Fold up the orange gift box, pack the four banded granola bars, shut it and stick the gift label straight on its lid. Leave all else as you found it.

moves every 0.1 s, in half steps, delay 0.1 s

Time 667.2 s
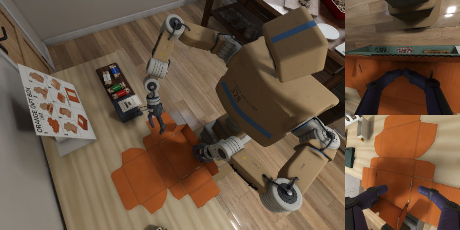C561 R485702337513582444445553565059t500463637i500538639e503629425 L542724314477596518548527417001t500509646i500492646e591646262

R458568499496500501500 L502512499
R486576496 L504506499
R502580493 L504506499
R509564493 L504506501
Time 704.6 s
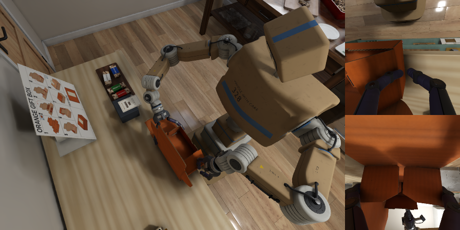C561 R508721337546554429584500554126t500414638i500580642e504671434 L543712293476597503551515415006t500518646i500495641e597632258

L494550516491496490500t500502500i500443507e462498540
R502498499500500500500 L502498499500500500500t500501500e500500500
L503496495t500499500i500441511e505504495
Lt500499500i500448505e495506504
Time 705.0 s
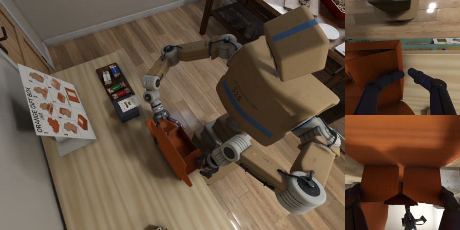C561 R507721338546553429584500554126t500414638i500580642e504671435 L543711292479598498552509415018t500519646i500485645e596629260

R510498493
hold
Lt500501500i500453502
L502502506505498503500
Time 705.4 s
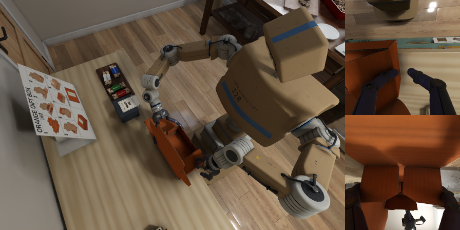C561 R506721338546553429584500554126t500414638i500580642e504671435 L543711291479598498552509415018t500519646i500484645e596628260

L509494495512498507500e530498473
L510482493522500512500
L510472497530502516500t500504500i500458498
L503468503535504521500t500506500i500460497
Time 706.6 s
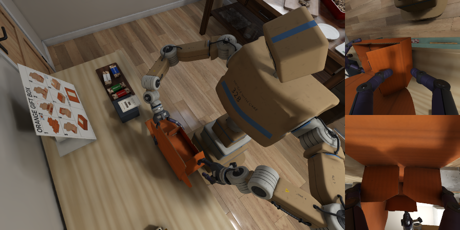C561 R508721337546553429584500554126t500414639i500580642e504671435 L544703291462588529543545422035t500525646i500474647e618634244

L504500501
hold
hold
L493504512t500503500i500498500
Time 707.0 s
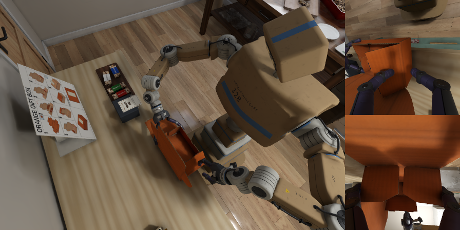C561 R507721337546553429584500554126t500414639i500580642e504671435 L544703290462588529543545422034t500525646i500475647e618634244

L484510525498498499500t500504500i500496500
L482516530492498494500
L485520527487498491500i500498500
L490526522485496490500
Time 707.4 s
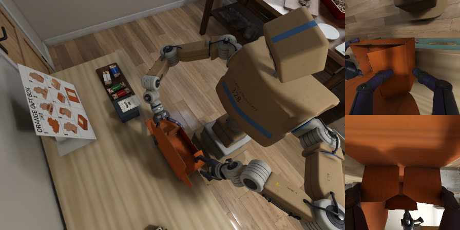C561 R507721337546553429584500554126t500414639i500580642e504671435 L541707296465591524546539420039t500529646i500474646e609634248

L494530516480496487500t500496500i500501501
L499534511477494484500t500496499i500504500
L502534506475494484500t500493498i500509498
L504522501482496488500t500491498i500513497
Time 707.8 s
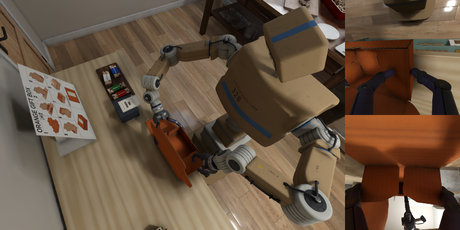C561 R507721337546553429584500554126t500414639i500581642e504671434 L540714297474596508552521417031t500525645i500477645e597632258

Lt500496499i500506499
Lt500498500
hold
L504504499
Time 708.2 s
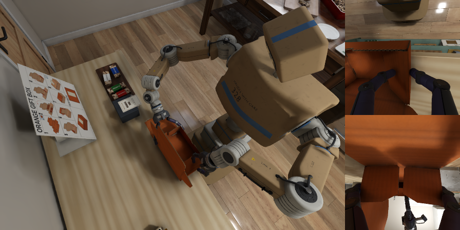C561 R507721337546553429584500554126t500414639i500581642e504671434 L540715297476597505553517417027t500522645i500478645e595632260

L506516498492500494500
L506528498485498490500
L504536501487498491500
L504536499492498494500e479514521
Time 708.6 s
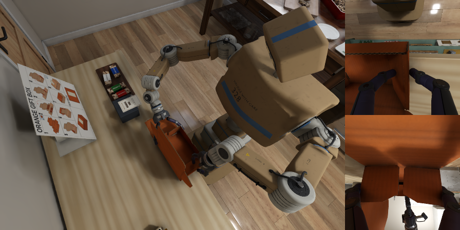C561 R507721337546553429584500554126t500414639i500581642e504671434 L540720297481598498554509416025t500522645i500480645e591633265

L504534499495498497500
L504532499495498497500t500496499i500507499
L505520496t500495499i500508499
L505506496t500495499i500509499
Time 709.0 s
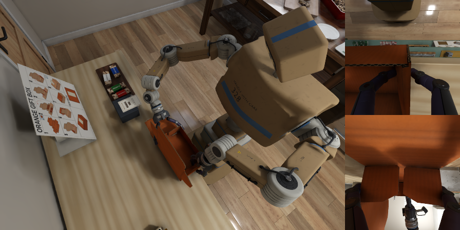C561 R507721337546553429584500554126t500414639i500581642e504671434 L540726297483598495555505417020t500520644i500483644e588636267

L505500496t500495499i500506499
L505498496i500506499
L505498496t500498499i500503499
L504498499t500499500i500502500
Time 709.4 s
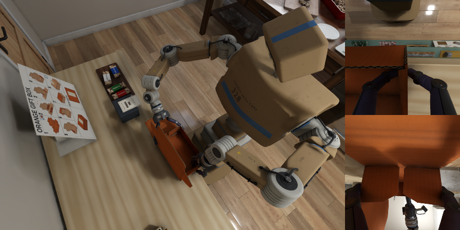C561 R507721337546553429584500554126t500414639i500581642e504671434 L541726296483598495555505417014t500516644i500486644e588636266

Lt500500501i500500501
hold
Li500502500
Lt500499500i500504499
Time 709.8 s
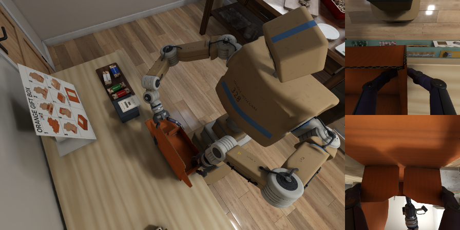C561 R507721337546553429584500554126t500414639i500581642e504671434 L541726296483598495555505417016t500517645i500485646e588636266

Lt500498500
hold
Li500504499
hold
Lt500498500i500504499
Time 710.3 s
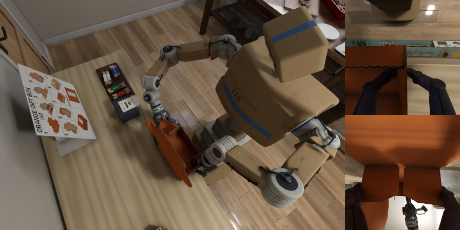C561 R507721337546553429584500554126t500414639i500581642e504671434 L541726296483598495555505417014t500516645i500486645e588636266

hold
Li500504499
Lt500498499
Li500505499
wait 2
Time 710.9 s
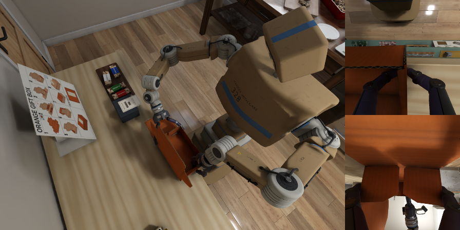C561 R507721337546553429584500554126t500414639i500581642e504671435 L541726296483598495555505417012t500516645i500487645e588636266

hold
L502496499t500496499i500505498
L502494499t500492498i500510496
Lt500490497i500513495
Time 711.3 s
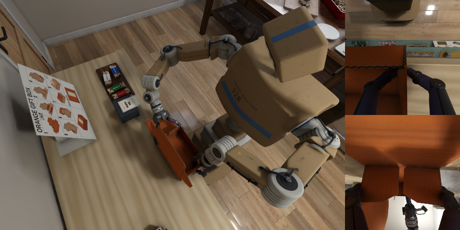C561 R507721337546553429584500554126t500414639i500581642e504671435 L541726296483598495555505417009t500515645i500489645e589636266

L502496501i500512495
Lt500489495i500513494
Lt500487494i500515492
Lt500485493i500518490
Lt500483492i500521488
Li500522488
Lt500486494i500518491
Lt500489495i500514493
Lt500490496i500512495
Lt500491496i500510495
Lt500492497i500509496
Lt500493497i500508496
Rt500508504i500488505 Li500507497
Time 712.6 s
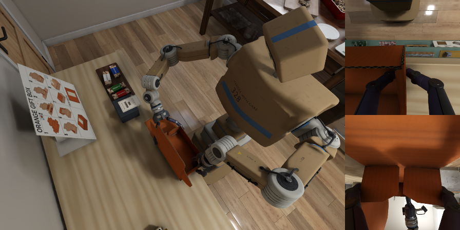C561 R507721337546553429584500554126t500413638i500582641e504671435 L541726296483598495555505417005t500513645i500492644e589636266

Rt500503502i500496502 Li500506497
Rt500499499i500501499
Rt500497497i500503498
Rt500495496i500504497
Rt500493495i500509494 Lt500496499i500503499
Rt500494495i500510493 Lt500499500i500499500
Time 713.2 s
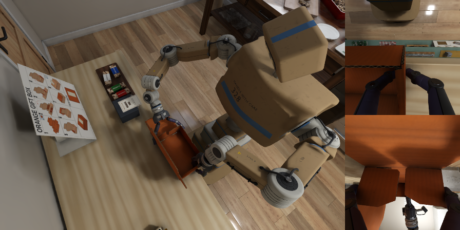C561 R507721337546553429584500554126t500407633i500588637e504671435 L541726296483598495555505417005t500513645i500491645e588636266

Ri500507495
R501496504t500501501i500503499 Lt500498500i500502500
R490488524i500501499
R478480546 Li500504499
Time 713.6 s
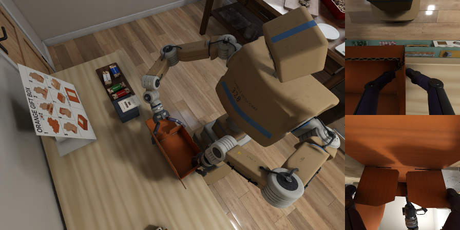C561 R506720339546553429584500554126t500405632i500594634e504670436 L541726296483598495555505417008t500513646i500489646e588636266

R479474556502502499500 Lt500497499i500505499
R486468552505506495500t500506505i500494505 Lt500496499
R498464542511514488500t500512509i500488509
R508462535516522483500t500512509i500488509
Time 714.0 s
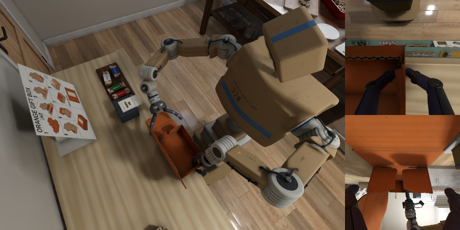C561 R502714350544554428587495549126t500411637i500588638e504667446 L541726296483598495555505417006t500513646i500490646e589636266

R515460531519526480500t500513508i500486508 Lt500496498i500505498
R518460528519526478500t500512505i500486505
R519462522519524478500t500510503i500486503
R519464515519524480500t500506501i500490501
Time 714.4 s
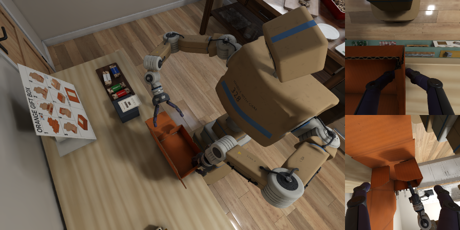C561 R505707356538558428592475529126t500427646i500570646e507665455 L541726296483598495555505417006t500513646i500490646e589636266

R520468505517526480500t500503500i500487500
R520474496515524481500t500504500i500488500
R520480488515522481500t500510500i500488500
R521484477516522483500t500511500i500488500
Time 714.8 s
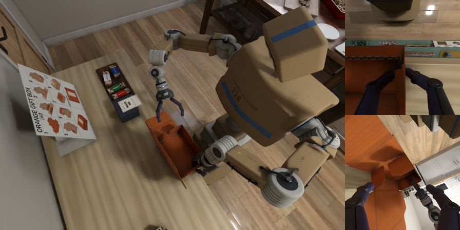C561 R509701356534562429591460508104t500435646i500555646e507663456 L541726296483598495555505417006t500513646i500490646e589636266

R520488469516522483500t500510500i500488500
R522490467516520483500t500508500i500488500
R521490465516520483500t500507500i500488500
R523492462516522483500t500508500i500488500
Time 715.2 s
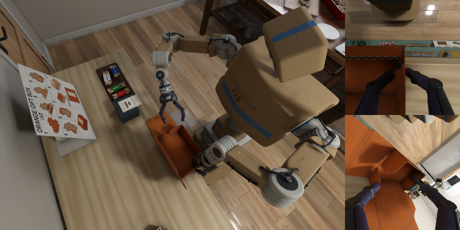C561 R512700349531566432585448488077t500447646i500541646e504663449 L541726296483598495555505417006t500513646i500490646e589636266

R522492460515522485500t500509500i500488500
R523494462515522485500t500510500i500488500
R523492462516522483500t500509500i500488500
R521492463516522483500t500510500i500488500
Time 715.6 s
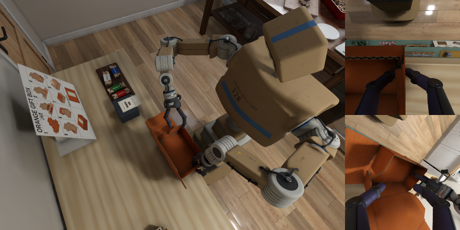C561 R516699341528570435574441469051t500459646i500527647e502662438 L541726296483598495555505417006t500513646i500490646e588636266

R518492462516520483500t500512500i500488500
R520494461514520484500t500512500i500488500e495480447
R520496461516522485500t500512500i500495500e496470451
R518496462515522485500t500512500i500495500e499478446
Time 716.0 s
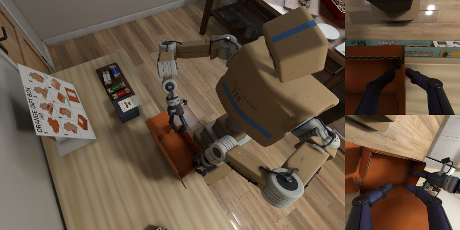C561 R520698333527574439560437451024t500474646i500514647e501658427 L541726296483598495555505417006t500513646i500490646e588636266

R517496451509518487500t500512500i500496500e504492441
R521498442504510493500t500512500e508496440
R520502432499504496500t500505498i500490496e512500438
R520504424494502500500t500504500i500499500
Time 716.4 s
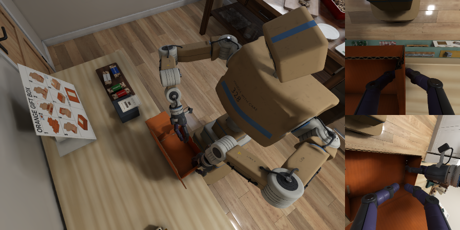C561 R523699320528575440551435443005t500487646i500508646e502657415 L541726296483598495555505417006t500513646i500490646e588636266

R521508419492500502500t500506498i500492497
R519508420490500503500t500502501i500504502
R517508420490500503500
R517510422490500503500
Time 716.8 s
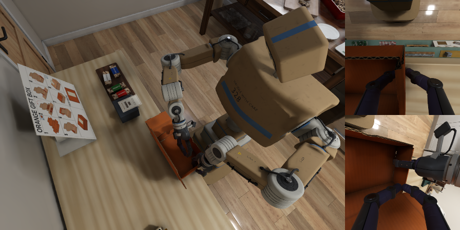C561 R527701302527572436552433447002t500490646i500508646e507658401 L541726296483598495555505417006t500513646i500490646e588636266

R519516443
R519522463
R518522476498500501500
R517522480
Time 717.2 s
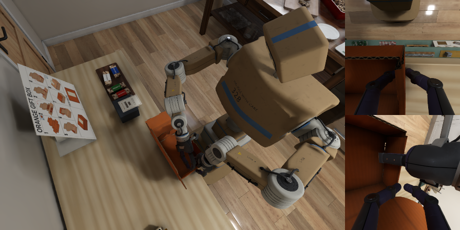C561 R530706292527570434552432449004t500489646i500510647e512660393 L541726296483598495555505417006t500513646i500490646e588636266

R513520486
R507516494
R504518501
R504520505t500496502
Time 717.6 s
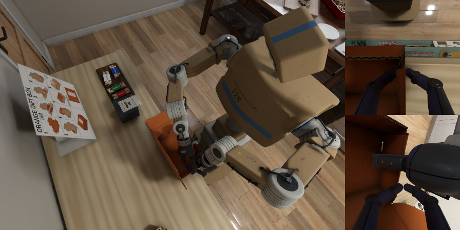C561 R531709290527570433552432449000t500495644i500510647e513662391 L541726296483598495555505417006t500513646i500491646e589636266

R502524508t500493503
R502526508t500489504
R504530507t500485506i500498499
R505532509t500481508
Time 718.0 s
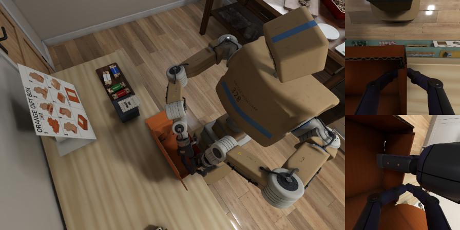C561 R531712290527569433552431450000t500502639i500513648e513664392 L541726296483598495555505417006t500513646i500491646e589636266

Rt500477511
R507524509t500473512
Rt500469513
Rt500466514 Lt500495499i500506498
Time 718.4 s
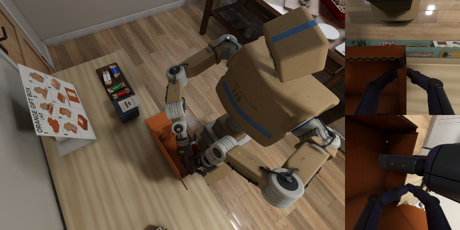C561 R530712291527569432552431450000t500504638i500513648e513665392 L541726296483598495555505417006t500513646i500491646e588636266

Rt500463514 Li500505498
Rt500460514 Li500504499
R507522509t500451512i500502499 Lt500493497i500506497
R503500518t500445509i500509499 Lt500490496i500511495
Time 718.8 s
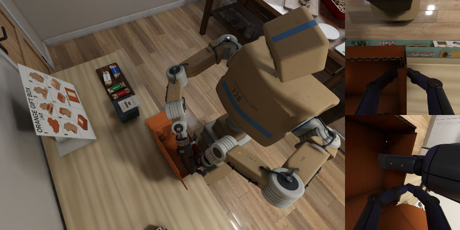C561 R530711291527568432552430450000t500500640i500513647e513664393 L541726296483598495555505417006t500513646i500491646e588636266

R497476532506500498500t500444507 Lt500490496i500512494
R479462558512510482500t500455505 Lt500492497i500510495
R467440574513522465500t500512498 Lt500493497
R461444588516526456500t500527498
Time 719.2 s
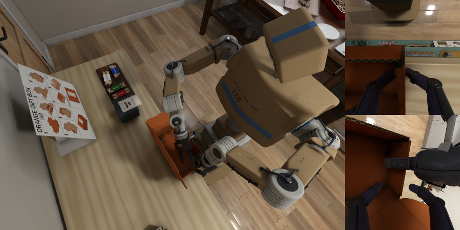C561 R527704301530569435538428442052t500453648i500522647e508662400 L541726296483598495555505417005t500512646i500491646e589636266

R459452591518526453500t500524498 Lt500495498i500508497
R459454591518528453500e475482572 Lt500498499i500503499
R458452593517528451500e475472580 L502490499t500501500i500499500
R456452594517528451500e479466581 L502458501503502503500t500503500i500497500
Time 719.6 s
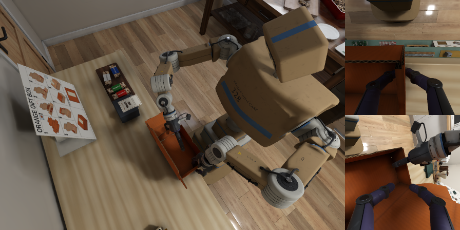C561 R517694320540565435499430429029t500477646i500522647e502659417 L541725296483598495555505417007t500513646i500489646e589636266

R455454590517528451500e485466573 L502424501505502505500t500505500i500495500
R450452587519528451500e493464564 L501406502506502507500t500506500i500493500e527438492
R444454580519528451500e496458553 L494414508506502507500t500496500i500502500e523436502
R435454573517528451500e499448540 L465446531508502506500t500494498i500507498e495466524
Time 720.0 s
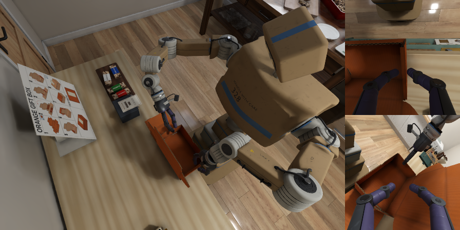C561 R506684339548557434461447425029t500477646i500522647e501652432 L540708297478598499554511416016t500517646i500484646e594624265

R430456568518528453500e502442520 L438484553509502508500t500496500i500503500e465502543
R425454559519528451500e503436497 L436528554509502508500t500498500i500502500e455532538
R428450539519530449500e505432467 L453560538509502508500t500493497i500510496e463552525
R435442498519530449500e509436423 L471580521509502508500t500499500i500502500
